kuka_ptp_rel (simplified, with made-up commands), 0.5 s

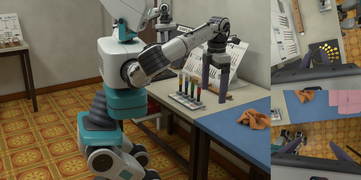R joints 13 118 11 111 126 -102 25, 306 -405 242, 0 0 -100, 0 -100 0, 128. L joints 118 75 -95 90 -72 107 -59, 420 430 187, 3 -18 -98, -98 -19 0, 37. Torso joints 194. Base. Camera -241 -1393 718, 22 90 -39, 97 -24 -2

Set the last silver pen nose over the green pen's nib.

R: PTP_REL {A1 -0.08, A2 0.01, A3 0.01, A4 -0.04, A5 -0.01, A6 0.03, A7 -0.03}
L: PTP_REL {A1 -1.11, A2 6.65, A3 1.47, A4 -9.13, A5 -7.74, A6 -2.55, A7 15.26}
